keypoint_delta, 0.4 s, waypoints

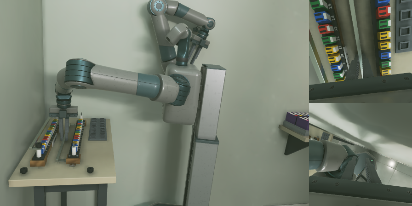R 239 129 1644, -32 94 8, 86 26 43, 30. L -415 531 1195, 1 100 0, 98 -1 20, 11. Base. Camera 545, 2 25 97, 100 -9 0

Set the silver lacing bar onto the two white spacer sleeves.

R500500500 L498458500487499497510499502 B500500500
